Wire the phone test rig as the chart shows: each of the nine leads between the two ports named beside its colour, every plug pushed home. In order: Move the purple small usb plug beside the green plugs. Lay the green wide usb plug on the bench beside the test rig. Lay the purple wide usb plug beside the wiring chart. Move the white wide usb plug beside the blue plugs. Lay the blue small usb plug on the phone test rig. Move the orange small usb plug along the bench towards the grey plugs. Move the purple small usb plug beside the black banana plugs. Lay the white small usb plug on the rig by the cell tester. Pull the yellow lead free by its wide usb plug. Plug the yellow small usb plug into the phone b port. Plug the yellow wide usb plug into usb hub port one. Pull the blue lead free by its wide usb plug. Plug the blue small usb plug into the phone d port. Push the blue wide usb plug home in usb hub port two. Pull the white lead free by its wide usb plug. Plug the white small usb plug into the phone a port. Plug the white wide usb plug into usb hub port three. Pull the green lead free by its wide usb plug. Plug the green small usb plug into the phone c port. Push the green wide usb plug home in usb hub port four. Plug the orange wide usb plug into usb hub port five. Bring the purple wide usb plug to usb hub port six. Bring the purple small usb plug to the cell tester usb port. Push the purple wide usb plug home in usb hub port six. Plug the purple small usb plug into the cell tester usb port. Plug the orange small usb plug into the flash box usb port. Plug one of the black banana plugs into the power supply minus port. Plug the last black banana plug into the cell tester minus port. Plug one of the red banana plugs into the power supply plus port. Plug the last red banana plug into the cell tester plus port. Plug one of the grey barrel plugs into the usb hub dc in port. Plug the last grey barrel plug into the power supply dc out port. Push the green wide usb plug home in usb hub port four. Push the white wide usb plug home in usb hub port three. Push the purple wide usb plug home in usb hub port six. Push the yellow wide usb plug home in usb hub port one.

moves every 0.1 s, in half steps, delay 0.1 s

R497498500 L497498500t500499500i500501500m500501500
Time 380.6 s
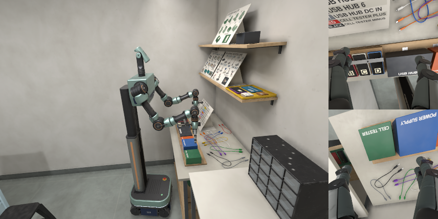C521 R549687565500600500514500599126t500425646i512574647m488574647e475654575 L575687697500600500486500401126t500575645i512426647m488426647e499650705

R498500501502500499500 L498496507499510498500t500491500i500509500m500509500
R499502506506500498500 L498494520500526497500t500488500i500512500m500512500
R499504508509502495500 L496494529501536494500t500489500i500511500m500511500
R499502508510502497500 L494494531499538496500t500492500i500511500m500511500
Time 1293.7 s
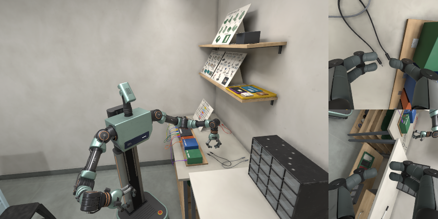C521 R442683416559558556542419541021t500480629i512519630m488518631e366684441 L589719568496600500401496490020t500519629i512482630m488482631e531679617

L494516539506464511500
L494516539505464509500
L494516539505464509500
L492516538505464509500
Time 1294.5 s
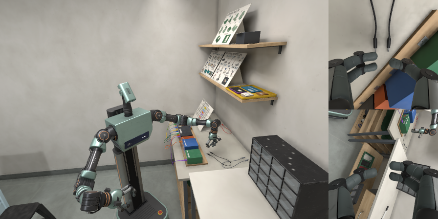C521 R442683416559559556542419541021t500480629i512519630m488518631e366684441 L587726583482598502419486443020t500519629i512482630m488482631e530675624

hold
L498502501
L504524499
L513548497
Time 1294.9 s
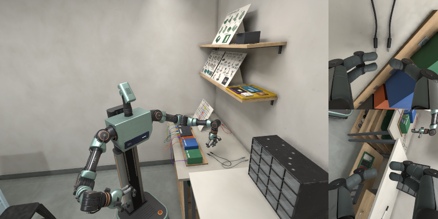C521 R442683416559558556542419541021t500480629i512519630m488518631e366684441 L587727583481598502419486443020t500519629i512482630m488482631e530676624

L517560496
L516558494500502497500
L509544498
L501528502
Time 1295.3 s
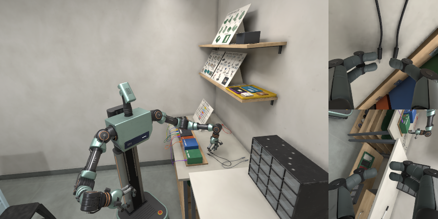C521 R442683416559559556542419541021t500480629i512519630m488518631e366684441 L591738582481598502419486443020t500519629i512482630m488482631e530682616

L500520503
L498518501
L497510500500500500500
hold
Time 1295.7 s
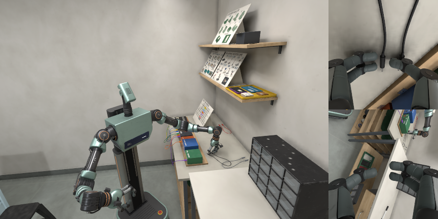C521 R442683416559559556542419541021t500480629i512519630m488518631e366684441 L591744582482598502419487444020t500519629i512482630m488482631e529685614

L498498501
hold
Lt500496500i500504501m500504500
L498500501t500495500m500505500
L497502503i500505500m500505500
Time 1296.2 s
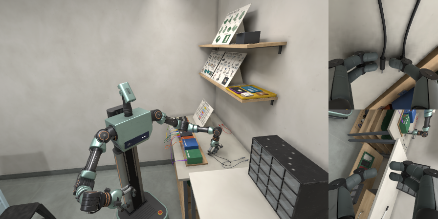C521 R442683416559558556542419541021t500480629i512519630m488518631e366684441 L591744582482598502419486444017t500517629i512484631m488483631e529685614

Lt500496500i500505500m500505500
L496502501i500505500m500505500
Lt500497500i500504501m500505500
Lt500496500i500504501m500505500
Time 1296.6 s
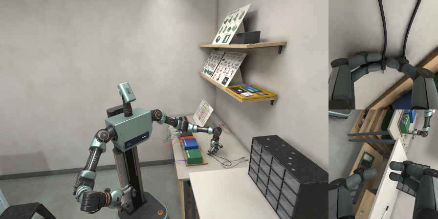C521 R442683416559558556542419541021t500480629i512519630m488518631e366684441 L591745582482598502419487443006t500513630i512490630m488489631e529685614

Lt500501500i500504501m500500499
L498500501t500499499i500501500m500502499
L504502505505500493500t500496497i500502499m500504498
L510504509508500488500
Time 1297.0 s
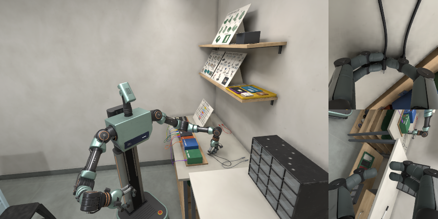C521 R442683416559558556542419541021t500480629i512519630m488518631e366684441 L592745582483598502419487443004t500513630i512492630m488491631e529685614

L514504514511500485500
L514504514511500485500
L510504509507500489500
hold
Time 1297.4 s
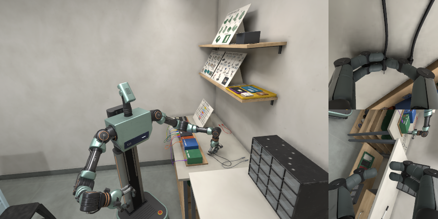C521 R442683416559558556542419540021t500480629i512519630m488518631e366684441 L594745584493599510418499443004t500513629i512492630m488491630e528686615

hold
hold
Lt500493497i500504498m500506498
Lt500492496m500506497
Li500505498m500507497
Lt500491495i500505497m500507496
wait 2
L501502504t500490494i500506497m500508496
hold
L501498504t500489493i500506496m500509495
L500496503
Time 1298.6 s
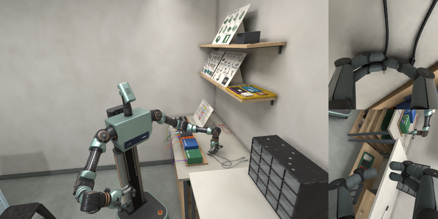C521 R442683416559558556542419540021t500480629i512519630m488518631e366684441 L595745584493599510418500443003t500513629i512493629m488491631e528686615

L500492503t500488493i500507496m500510495
L498486501
L498482501
L498478501
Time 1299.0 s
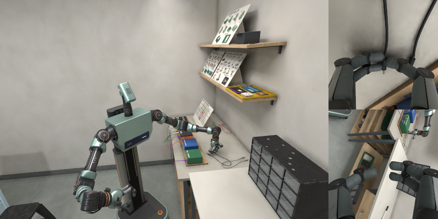C521 R442683416559559556542419541021t500480629i512519630m488518631e366684441 L595743585493599510418500443003t500512630i512493630m488491631e528685616

L500472500
L500466497
L501460492500504497500
L502450483502510493500
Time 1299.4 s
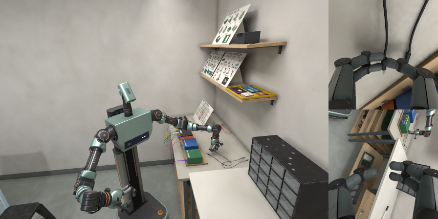C521 R442683416559559556542419541021t500480629i512519630m488518631e366684441 L595738584494599510418500443003t500512630i512493630m488491631e529683617

L504440476504518486500
L505438472504524483500
L503442472505528481500
L500446472506530479500
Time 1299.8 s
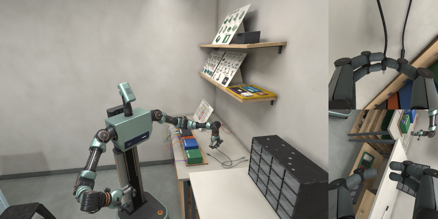C521 R442683416559559556542419541021t500480629i512519630m488518631e366684441 L597726579505599513411511456003t500512630i512493630m488491631e530681618

L500452474506530479500
L498454473506530479500
L500458472506528479500
L499456467508528478500
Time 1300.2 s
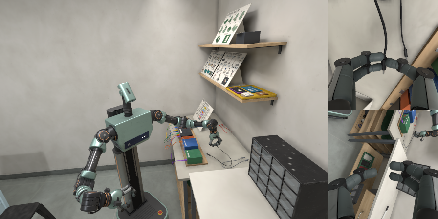C521 R442683416559559556542419541021t500480629i512519630m488518631e366684441 L598716573523596514406526477003t500512630i512493630m488491631e530680620

L499454464506528479500
L499450462506530479500
L500446459505530478500
L500442456503530479500
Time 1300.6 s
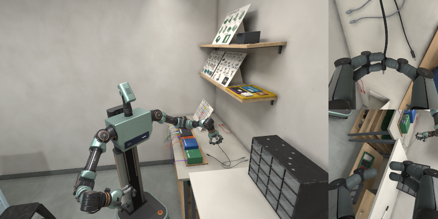C521 R442683416559559556542419541021t500480629i512519630m488518631e366684441 L598706565541591512409541498003t500512630i512493630m488491631e530681618

L500438456503528479500
L498436457502528480500
L497434456502528480500
L497434459502528480500
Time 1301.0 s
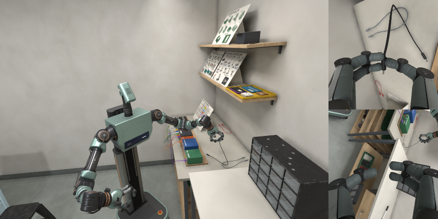C521 R442683416559558556542419541021t500480629i512519630m488518631e366684441 L599693555555583504418554517003t500512630i512493630m488491631e531683613

L495434457505526481500
L495434460505526481500
L494436461506524482500
L495440465507522484500
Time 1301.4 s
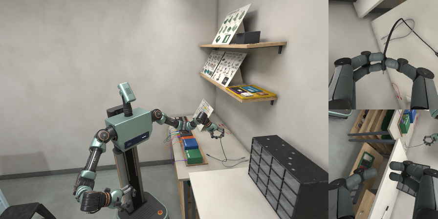C521 R442683416559559556542419541021t500480629i512519630m488518631e366684441 L599679545566575494431564534003t500512630i512493630m488491631e532684606

L493446470507520484500
L494450474507518484500
L494454477508516485500
L493456480507512486500
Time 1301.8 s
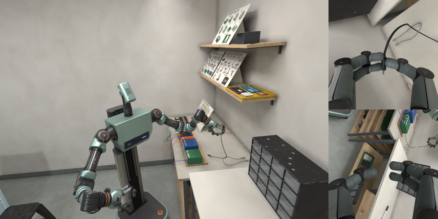C521 R442683416559558556542419541021t500480629i512519630m488518631e366684441 L598668539573567488444569547003t500512630i512493630m488491631e533686597

L494462484508510488500
L494468487507510489500
L494472489505508491500
L495478494504504492500
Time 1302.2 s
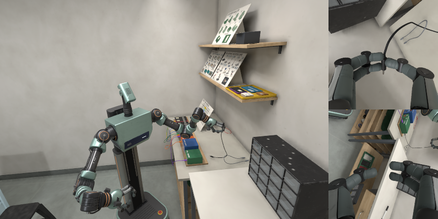C521 R442683416559558556542419540021t500480629i512519630m488518631e366684441 L597661535577562486454570554003t500512630i512493630m488491631e533687589

L495482497503504495500
L496486498502502496500
L496492498
hold
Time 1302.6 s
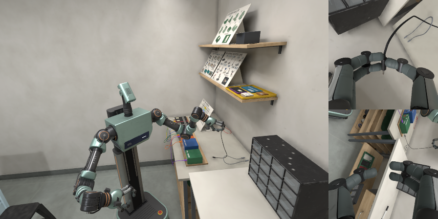C521 R442683416559558556542419541021t500480629i512519630m488518631e366684441 L596657533579559486458571557003t500512630i512493630m488491631e533687586

hold
hold
hold
hold
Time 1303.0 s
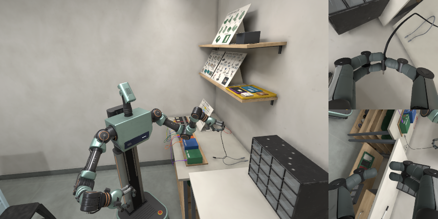C521 R442683416559558556542419541021t500480629i512519630m488518631e366684441 L596657533580559486458571557003t500512630i512493630m488491631e533687585

hold
L498494501502502499500
L497490500503504497500
L495486497502504496500
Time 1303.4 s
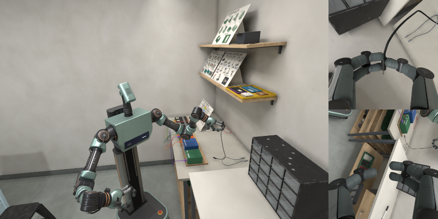C521 R442683416559558556542419541021t500480629i512519630m488518631e366684441 L596657533580559485459570558003t500512630i512493630m488491631e533687585

L494482492503504495500
L492478491505504493500
L491474489506504492500
L487468487507506489500
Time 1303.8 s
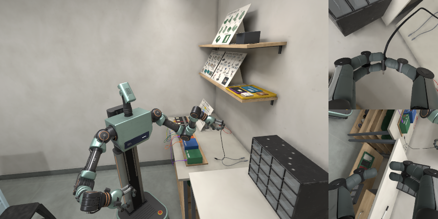C521 R442683416559558556542419541021t500480629i512519630m488518631e366684441 L595653531582556485463570561003t500512630i512493630m488491631e533687581

L486464486508506488500
L483460486510506487500
L480456485511506485500
L476450486514508483500
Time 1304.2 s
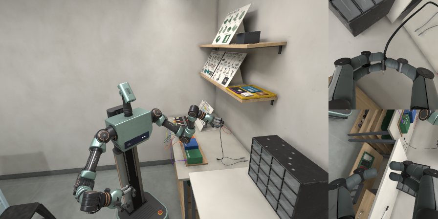C521 R442683416559558556542419541021t500480629i512519630m488518631e366684441 L592645528586549484473569567003t500512630i512493630m488491631e531687572

L475448489516508482500
L472444495516506482500
L472444497516506482500
L472450500517506483500
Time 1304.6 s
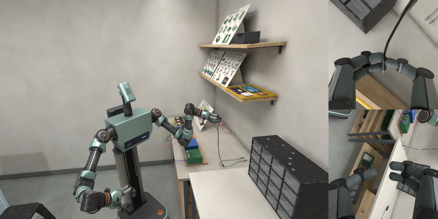C521 R442683416559558556542419541021t500480629i512519630m488518631e366684441 L587634525590540485485563576003t500512630i512493630m488491631e527686559

L473452502516504484500
L476458502514502486500
L478464502512502490500
L480468501511502491500
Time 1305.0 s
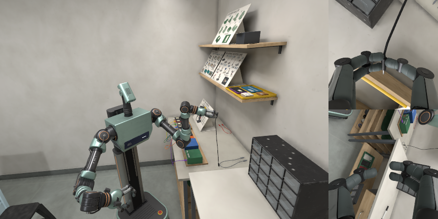C521 R442683416559558556542419541021t500480629i512519630m488518631e366684441 L582625525594532486494555583003t500512630i512493630m488491631e523684549

L483470501511502491500
L486478502509502492500
L487482503506500495500
L490486503505500496500
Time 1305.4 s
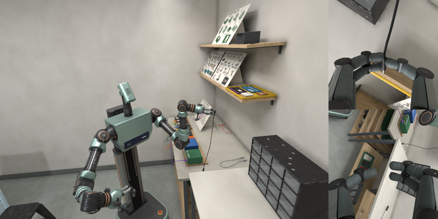C521 R442683416559558556542419540021t500480629i512519630m488518631e366684441 L578619524595527487498549587003t500512630i512493630m488491631e519682542

L493488504
L497494503502500499500
hold
hold
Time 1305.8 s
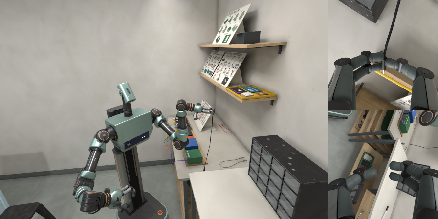C521 R442683416559558556542419540021t500480629i512519630m488518631e366684441 L577618524596526487499547588003t500512630i512493630m488491631e517681539

hold
hold
L501498504
hold
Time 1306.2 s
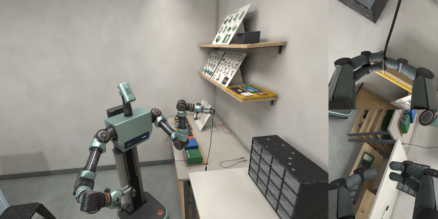C521 R442683416559558556542419540021t500480629i512519630m488518631e366684441 L577618524596526487499547588003t500512630i512493630m488491631e517681539

hold
hold
hold
hold
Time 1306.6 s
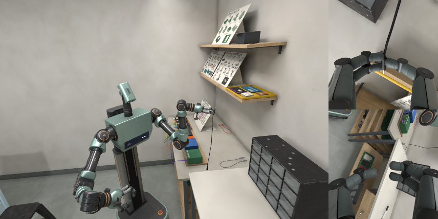C521 R442683416559558556542419540021t500480629i512519630m488518631e366684441 L577618524596526487499547588003t500512630i512493630m488491631e518681539

hold
hold
hold
hold
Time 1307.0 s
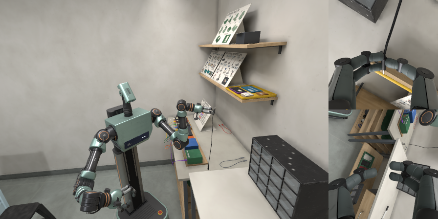C521 R442683416559558556542419540021t500480629i512519630m488518631e366684441 L577618524596526487499547588003t500512630i512493630m488491631e518681539

hold
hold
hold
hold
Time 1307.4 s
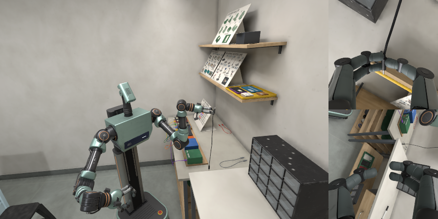C521 R442683416559558556542419540021t500480629i512519630m488518631e366684441 L577618524596526487499547588003t500512630i512493630m488491631e518681539

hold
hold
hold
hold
